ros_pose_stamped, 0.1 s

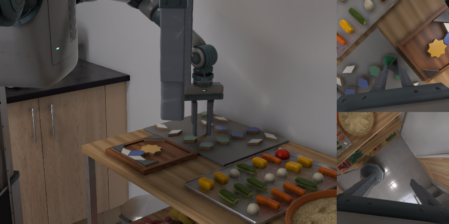R 404 -446 1332, 0 0 -100, 0 -100 0, 128. L 417 505 922, 1 1 -100, -97 -23 -1, 36. Base. Camera 445 -994 1487, -9 94 -32, 100 10 1
right_pose: {position: {x: 0.4042, y: -0.4456, z: 1.3317}, orientation: {x: -1.000, y: 0.000, z: 0.001, w: 0.000}}
right_gripper: {position: 0.1280}
left_pose: {position: {x: 0.4171, y: 0.5054, z: 0.9222}, orientation: {x: -0.785, y: 0.619, z: 0.000, w: 0.006}}
left_gripper: {position: 0.0361}
base: {forward: 0.0000, left: 0.0000, turn_left: 0.000}

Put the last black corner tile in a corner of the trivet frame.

right_pose: {position: {x: 0.4044, y: -0.4459, z: 1.3315}, orientation: {x: -1.000, y: 0.000, z: 0.001, w: 0.001}}
left_pose: {position: {x: 0.3803, y: 0.4427, z: 0.9164}, orientation: {x: -0.728, y: 0.685, z: -0.001, w: 0.002}}
left_gripper: {position: 0.0322}
base: {forward: -0.0001, left: 0.0000, turn_left: 0.000}
